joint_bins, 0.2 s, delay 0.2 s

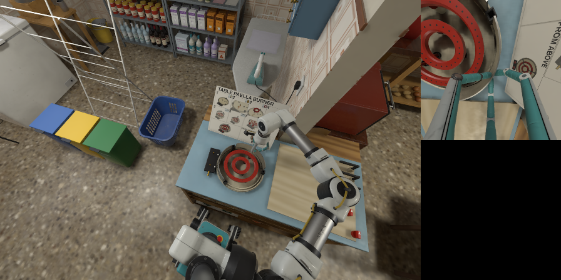R joints 96 21 -92 75 -91 89 -108, 607 -9 883, 3 -3 -100, 95 -30 3, 5, tips 0 -4 197, 10 5 199, -10 6 200. Torso joints 293. Base. Camera 109 25 1799, 42 23 -88, 47 -88 0

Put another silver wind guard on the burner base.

128 128 128 127 128 128 128 6 128 128 128 128 128 128 128 128 128 128 128 128 128
